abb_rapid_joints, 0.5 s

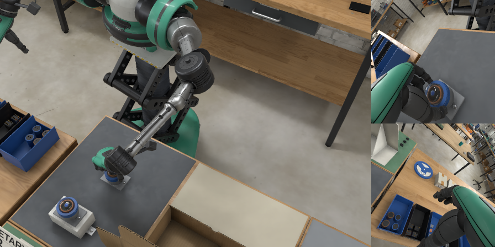R joints 117 11 -67 73 -113 102 -125, 561 14 1217, 0 0 -100, 100 0 0, 96, tips 15 -12 123, 21 106 124, 4 106 125, -13 107 122, -28 104 102. L joints -62 126 53 63 147 -85 -112, 532 354 925, 7 -2 -100, 29 96 0, 34, tips 19 -14 125, 13 -80 125, 6 -45 63, -10 -42 56, -22 -42 51. Torso joints 223. Base. Camera 914 952 2017, -48 -39 -78, -63 78 0
T_ROB_R: MoveAbsJ [117.4,11.2,-67.1,72.8,-113.2,102.0,-124.5], vmax, fine, tool0;
T_ROB_R: g_MoveTo 96.0;
T_ROB_R: Set_thumb [15.0,-12.0,123.1];
T_ROB_R: Set_index [21.1,105.6,124.2];
T_ROB_R: Set_middle [3.9,106.3,125.3];
T_ROB_R: Set_ring [-12.5,106.7,121.6];
T_ROB_R: Set_little [-28.1,104.4,102.2];
T_ROB_L: MoveAbsJ [-62.1,126.2,52.9,62.9,147.1,-84.5,-111.7], vmax, fine, tool0;
T_ROB_L: g_MoveTo 34.1;
T_ROB_L: Set_thumb [19.2,-13.6,124.6];
T_ROB_L: Set_index [13.1,-80.2,125.1];
T_ROB_L: Set_middle [6.1,-45.3,62.6];
T_ROB_L: Set_ring [-10.4,-42.3,55.8];
T_ROB_L: Set_little [-21.9,-41.5,51.1];
Set_torso [222.7];
Set_base [0.0,0.0,0.0];

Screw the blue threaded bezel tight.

T_ROB_R: MoveAbsJ [117.3,11.2,-67.2,72.5,-113.2,101.9,-124.7], vmax, fine, tool0;
T_ROB_L: MoveAbsJ [-63.2,127.2,53.9,61.3,146.7,-86.4,-116.0], vmax, fine, tool0;
T_ROB_L: g_MoveTo 19.2;
T_ROB_L: Set_thumb [11.8,-35.9,119.6];
T_ROB_L: Set_index [17.2,-55.1,120.4];
T_ROB_L: Set_middle [6.1,-44.6,62.4];
T_ROB_L: Set_ring [-10.6,-42.6,55.5];
T_ROB_L: Set_little [-21.3,-40.9,51.2];
Set_base [-0.1,0.0,0.0];
